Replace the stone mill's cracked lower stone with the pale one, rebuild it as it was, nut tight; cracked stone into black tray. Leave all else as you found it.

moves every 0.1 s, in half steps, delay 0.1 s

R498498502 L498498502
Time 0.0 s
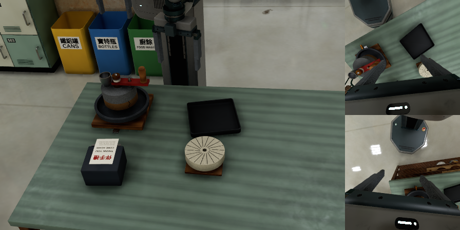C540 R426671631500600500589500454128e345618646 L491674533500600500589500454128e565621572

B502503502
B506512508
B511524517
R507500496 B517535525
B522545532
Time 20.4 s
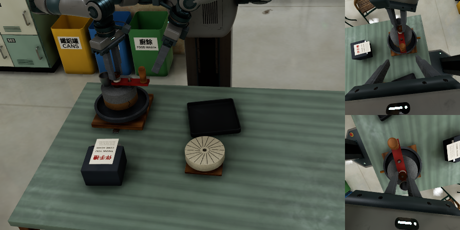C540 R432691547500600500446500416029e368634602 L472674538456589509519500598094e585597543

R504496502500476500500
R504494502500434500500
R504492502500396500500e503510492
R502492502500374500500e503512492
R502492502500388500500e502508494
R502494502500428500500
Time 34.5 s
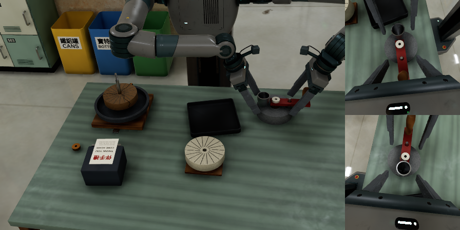C540 R559720532545589492482500402099e444653549 L588720527455589508518500598099e673648586

R376466518 L378464516e454454428
R364478519 L364478519e444458417
R362484519 L362482519e435456413
R362484519 L362482519e425454410
R362484521 L362484521
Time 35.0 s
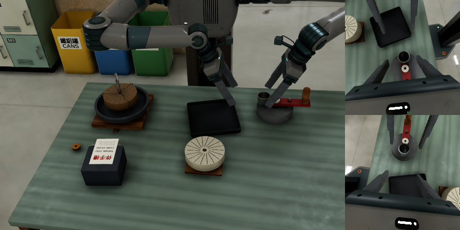C540 R535712535545589491482500402099e421649555 L565712530456589508518500598099e664639572

R362484521 L362482521
R362484521e382494573 L362484521
R362484519 L362482519e392456415
R362484519 L362484519e386454421
R362484519 L362482519
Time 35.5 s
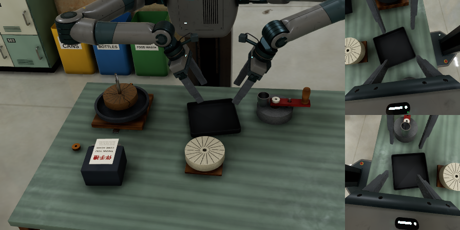C540 R504709539545589492482500402099e391647572 L534709534456589509518499598099e640627551

R362484519 L362484519
R362484519 L362482519
R362486521 L362484519e366466445
R364484519 L362484519
R364484519 L362484521
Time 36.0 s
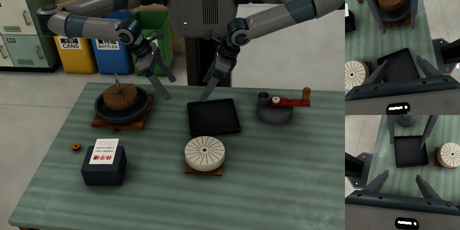C540 R478706542545589492482500402099e374649589 L508706537456589509518499598099e619621540

R364484519e437504605 L362482519
R364486519e443502606 L364484519
R364484519 L364482519
R364484519 L366484519
R366484519 L366484519e366492497
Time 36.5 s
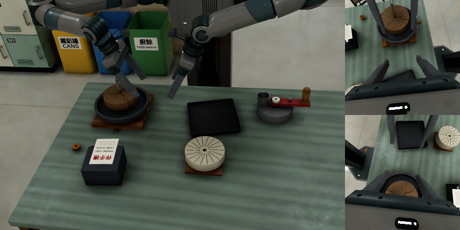C540 R450703546545589492482500402099e360650612 L479703541456589509518499598099e590616533

R366488517 L366486519
R370492518 L368492518
R390512515 L390512515
R425544512e491512539 L425544512
R461566507 L461564507
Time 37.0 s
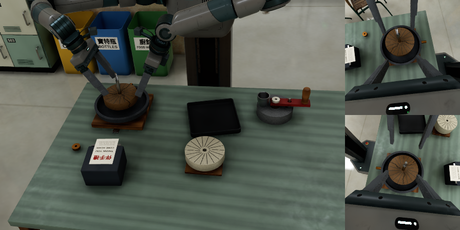C540 R422702549545589492482500402099e354652630 L452702544456589509518499598099e563616534

R486570503 L486568503
R504554502 L492554501
R518534499 L486534505
R528514498 L475516508
R534504497 L471504508
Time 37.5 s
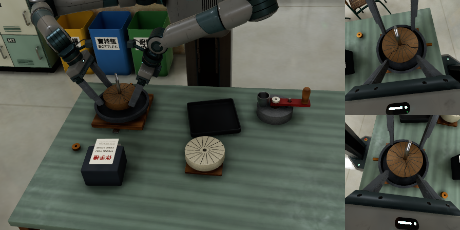C540 R418714550545589492482500402099e353655633 L445714545456589509518499598099e555622533

R530500496 L475500508
L477500508500500502497
hold
hold
hold
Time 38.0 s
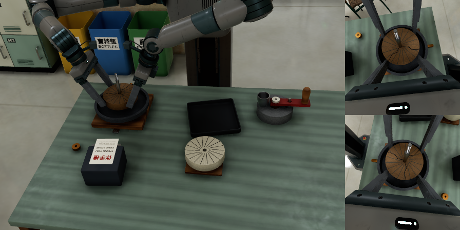C540 R420715549542590492481500402101e354655631 L444714545458590508518500598101e551623533

L479498508502500506507
hold
hold
L479498508501500508500
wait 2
R526494498 L479492508
R526490500 L479486510
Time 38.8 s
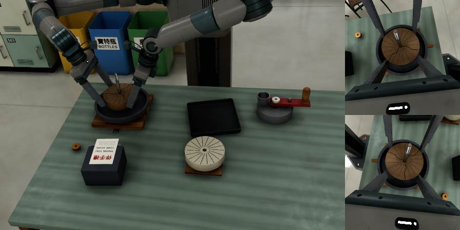C540 R420715549542590492481500402101e354655631 L444714545458591508518500598101e551623533

R526486500 L479484510
R526478500 L479476510
R526458500 L479454510
R526434500 L479432510
R526416500 L479412510
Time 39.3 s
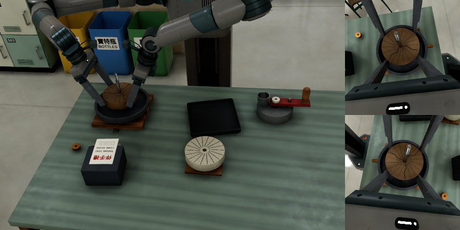C540 R420713549542591493481501402101e354654631 L444713545460591508518499598101e551621534

R526406500497498492497 L479402508e509466511
R526402500e505470486 L479398508
R526400500 L479396508
R526400498 L479396508
R526400498 L479396508
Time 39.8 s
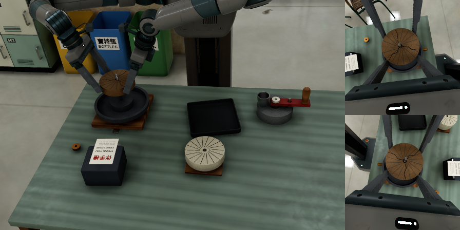C540 R420696550541591492481500402101e354649630 L444696545460591508518500598102e554613537

R528400498 L481396509
R536404497 L489402507
R559418493 L512416501
R585442487e518472453 L538440497
R612480479 L565478489
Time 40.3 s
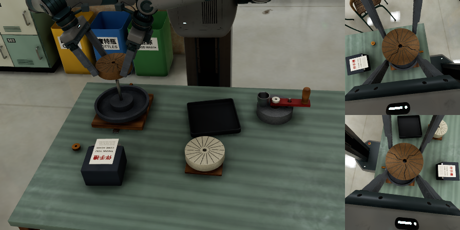C540 R421678549541591492481500402101e356643626 L445678545460591507517500598102e557605539

R630514474 L583514485
R639540473 L592540483e600530478
R641552473 L594552483
R640554475 L594554483
R640554475 L595554486
